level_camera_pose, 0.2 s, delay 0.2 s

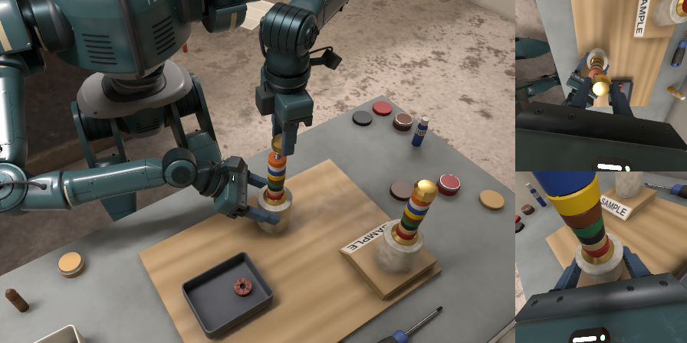R 33 715 543, 85 53 0, 1 -1 -100, 71. L 46 523 534, 1 100 -1, 31 -1 -95, 36. Base. Camera 784, 0 75 66, 100 0 0
R508679386585553500501499400071 L512631384501600499531499405036 B500500500

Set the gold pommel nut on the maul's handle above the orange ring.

R508679386585553500500499400062 L510633386500600499548499412000
